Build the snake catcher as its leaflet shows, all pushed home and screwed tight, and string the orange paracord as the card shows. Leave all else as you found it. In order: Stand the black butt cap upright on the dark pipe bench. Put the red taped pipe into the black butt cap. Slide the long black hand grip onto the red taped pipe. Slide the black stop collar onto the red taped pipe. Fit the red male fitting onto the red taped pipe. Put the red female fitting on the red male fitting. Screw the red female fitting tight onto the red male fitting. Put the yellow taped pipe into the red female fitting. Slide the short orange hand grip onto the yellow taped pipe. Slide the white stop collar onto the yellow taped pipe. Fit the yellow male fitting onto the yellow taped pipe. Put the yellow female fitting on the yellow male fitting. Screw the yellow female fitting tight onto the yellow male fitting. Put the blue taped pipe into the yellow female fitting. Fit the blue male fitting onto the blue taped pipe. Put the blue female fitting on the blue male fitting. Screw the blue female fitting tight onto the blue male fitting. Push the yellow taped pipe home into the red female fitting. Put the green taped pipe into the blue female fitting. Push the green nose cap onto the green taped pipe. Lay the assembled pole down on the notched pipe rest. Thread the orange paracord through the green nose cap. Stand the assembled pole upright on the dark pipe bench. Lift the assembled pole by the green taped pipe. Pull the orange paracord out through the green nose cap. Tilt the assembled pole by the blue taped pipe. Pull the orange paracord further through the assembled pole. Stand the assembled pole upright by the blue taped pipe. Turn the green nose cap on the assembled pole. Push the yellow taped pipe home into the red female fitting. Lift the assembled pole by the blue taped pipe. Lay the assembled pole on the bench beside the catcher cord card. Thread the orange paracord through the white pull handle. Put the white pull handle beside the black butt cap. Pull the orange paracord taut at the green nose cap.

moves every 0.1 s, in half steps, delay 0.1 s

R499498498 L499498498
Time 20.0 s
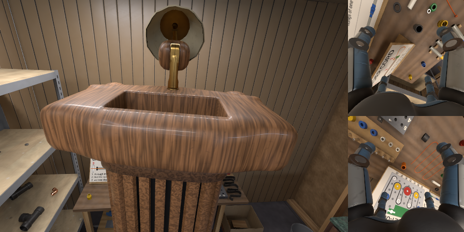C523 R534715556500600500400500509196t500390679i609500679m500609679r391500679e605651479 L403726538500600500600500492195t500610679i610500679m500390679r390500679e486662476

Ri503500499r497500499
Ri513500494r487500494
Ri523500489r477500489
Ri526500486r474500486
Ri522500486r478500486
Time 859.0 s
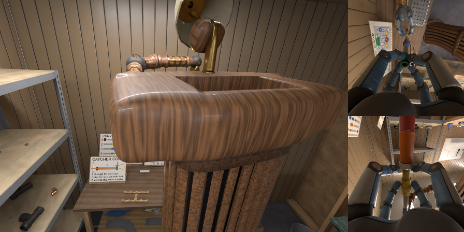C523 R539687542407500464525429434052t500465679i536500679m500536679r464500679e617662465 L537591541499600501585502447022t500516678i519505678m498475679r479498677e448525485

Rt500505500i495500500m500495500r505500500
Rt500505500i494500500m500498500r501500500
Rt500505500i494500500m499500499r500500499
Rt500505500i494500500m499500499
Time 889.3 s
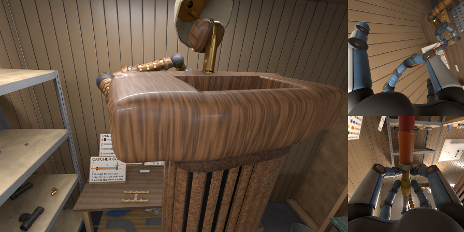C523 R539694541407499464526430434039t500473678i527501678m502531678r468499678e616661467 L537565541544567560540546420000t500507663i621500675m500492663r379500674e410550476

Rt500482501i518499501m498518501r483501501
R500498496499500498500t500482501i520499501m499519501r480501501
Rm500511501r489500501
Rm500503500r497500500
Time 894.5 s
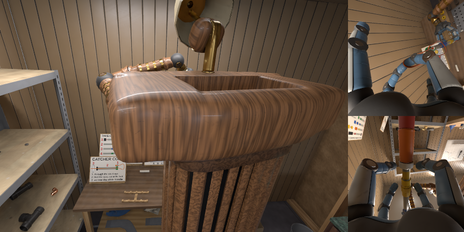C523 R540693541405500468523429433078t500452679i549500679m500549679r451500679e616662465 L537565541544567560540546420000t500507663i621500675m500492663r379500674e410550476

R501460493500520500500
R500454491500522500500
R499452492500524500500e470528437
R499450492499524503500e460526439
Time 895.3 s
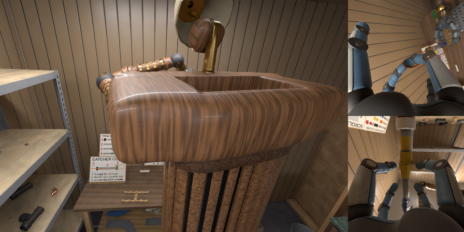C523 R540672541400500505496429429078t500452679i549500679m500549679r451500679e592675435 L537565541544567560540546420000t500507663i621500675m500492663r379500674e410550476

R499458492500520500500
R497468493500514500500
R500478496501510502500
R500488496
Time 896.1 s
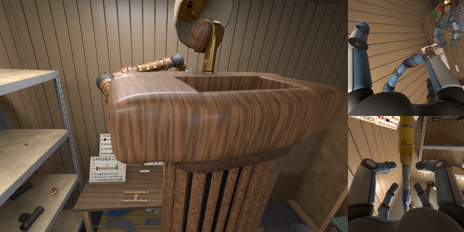C523 R540665541402500517488429430078t500452679i549500679m500549679r451500679e578676430 L537565541544567560540546420000t500507663i621500675m500492663r379500674e410550476

hold
hold
hold
hold
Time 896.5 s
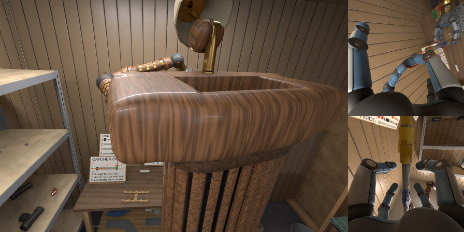C523 R540665541401500517488429430078t500452679i549500679m500549679r451500679e578676430 L537565541544567560540546420000t500507663i621500675m500492663r379500674e410550476

hold
hold
hold
Rt500506500i494500500m500495500r505500500
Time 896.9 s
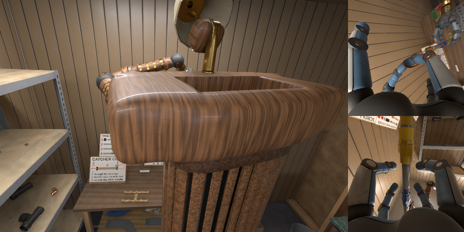C523 R540665541401500517488429430078t500452679i549500679m500549679r451500679e578676430 L537565541544567560540546420000t500507663i621500675m500492663r379500674e410550476

hold
Ri494500500
Rt500506500i494500500m500495500r505500500
Rt500505500i494500500m500495500r505500500
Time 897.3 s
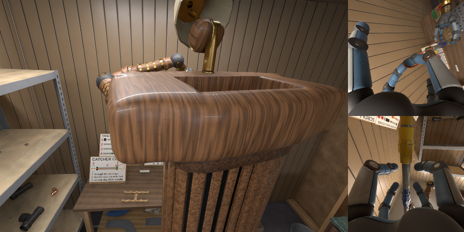C523 R540665541401500517488429430067t500458679i543500679m500544679r456500679e578676430 L537565541544567560540546420000t500507663i621500675m500492663r379500674e410550476

Rt500505500i494500500
Rt500505500i494500500m500495500r505500500
Rt500505500i494500500m500495500r505500500
Rt500505500i494500500r505500500
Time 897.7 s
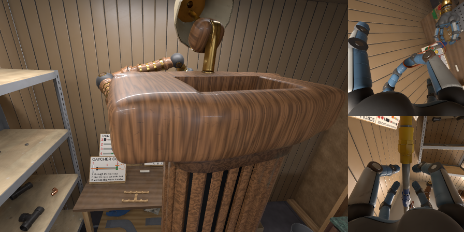C523 R540665541401500517488429430055t500464679i536500679m500539679r461500679e578676430 L537565541544567560540546420000t500507663i621500675m500492663r379500674e410550476

Rt500506500i494500500m500495500r505500500
Rt500505500i494500499m500495500r505500500
Rt500506500i494500499m500495500r505500500
Rt500506500i494500500m500495500r505500500
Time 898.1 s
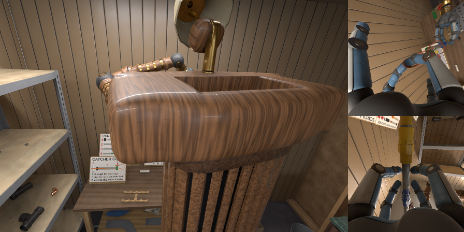C523 R540665541401500517488429430043t500471679i529500679m500533679r467500679e578676430 L537565541544567560540546420000t500507663i621500675m500492663r379500674e410550476

Rt500506500i495500500m500495500r505500500
Rt500500499i500499500m500495500r505500500
Rm500495500r505500500
Ri501499499m500495500r505500500
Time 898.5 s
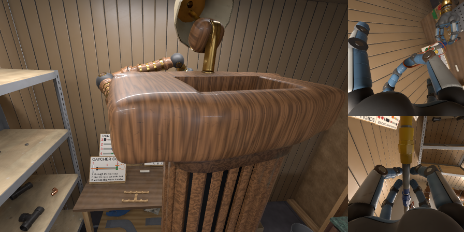C523 R540665541401500517488429430035t500473680i527501680m500528679r472500679e578676430 L537565541544567560540546420000t500507663i621500675m500492663r379500674e410550476

Rt500501499i498500499m500499499r501500499
Rt500505498i492500497m500495497r505501497
Rt500508497i487500495m499490495r509501495
Rt500510496i485499493m499487494r513501494
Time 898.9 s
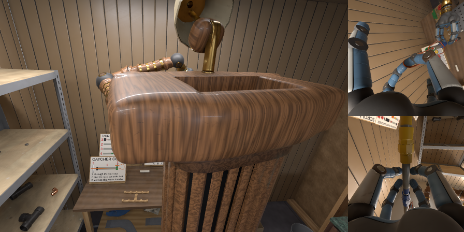C523 R540665541401500517488429430032t500474678i525501679m501526678r475499678e578676430 L537565541544567560540546420000t500507663i621500675m500492663r379500674e410550476

hold
Ri488498494
Ri488497494
Rr510502495
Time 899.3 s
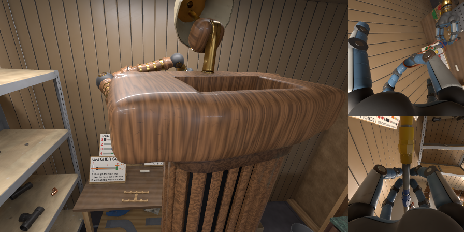C523 R540665541401500517488429430030t500476678i525502678m501525678r476499678e578676430 L537565541544567560540546420000t500507663i621500675m500492663r379500674e410550476

hold
hold
Re515500500
hold
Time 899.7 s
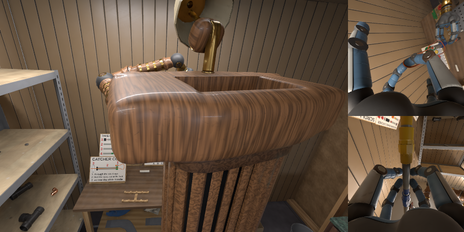C523 R540665541402500517488429430030t500476678i525502678m501525678r476499678e578676430 L537565541544567560540546420000t500507663i621500675m500492663r379500674e410550476

hold
Ri488496494m497489494r510503495
hold
hold
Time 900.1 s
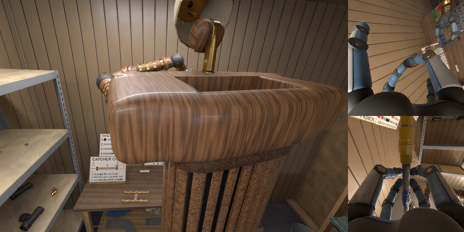C523 R540665541401500517488429430030t500476678i525501678m501525678r476499678e579676429 L537565541544567560540546420000t500507663i621500675m500492663r379500674e410550476

hold
hold
Ri488495494m496489495
hold
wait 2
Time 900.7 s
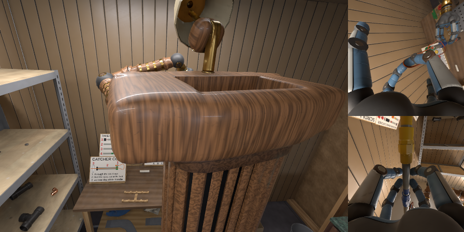C523 R540665541402500517488429430030t500475678i525501678m501525678r476499678e579676429 L537565541544567560540546420000t500507663i621500675m500492663r379500674e410550476

hold
L501496488501502502500
Ri488494494r510504495 L504494481502504504500
L510492469504506505500
L513488461505508506500
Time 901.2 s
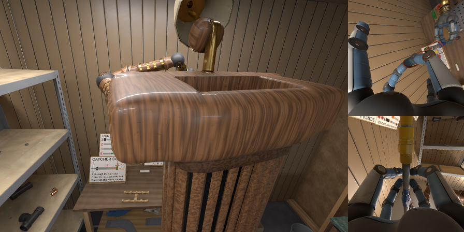C523 R540665541401500517488429430030t500475678i525501678m501525678r476499678e579676429 L537564538544567560537547420000t500507663i621500675m500492663r379500674e410549476

L518480457506508508500
L522472462505506506500e514466502
L526464471502504504500
L526460480501504502500
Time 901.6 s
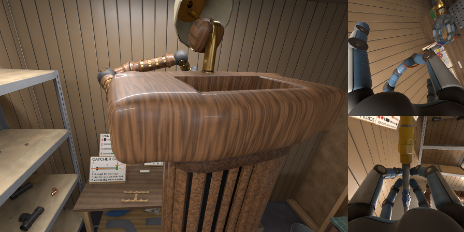C523 R540665541401500517488429430030t500475678i525501678m501525678r476499678e579676429 L543558530544567560531552420000t500507663i621500675m500492663r379500674e414542477

L522460486501502502500
L520462491
Ri488493494m495489495r510505495 L516470493
L509480491
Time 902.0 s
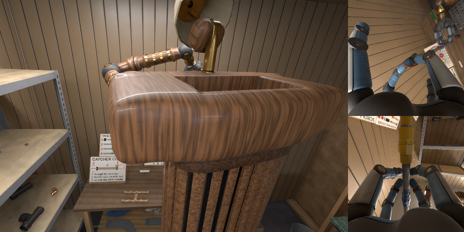C523 R541665541401500517488429430030t500475678i525501678m501525678r476499678e579676429 L547551528543567560529553420000t500507663i621500675m500492663r379500674e418537478

hold
L498496495
hold
hold
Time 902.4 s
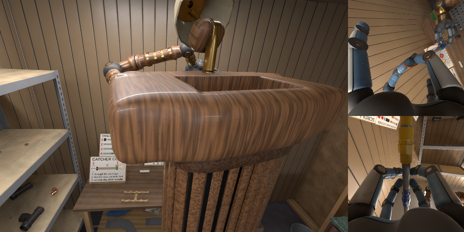C523 R540665541401500517488429430030t500475678i525501678m501525678r476499678e579676429 L548550528543567560529552420000t500507663i621500675m500492663r379500674e420536479

hold
hold
hold
hold
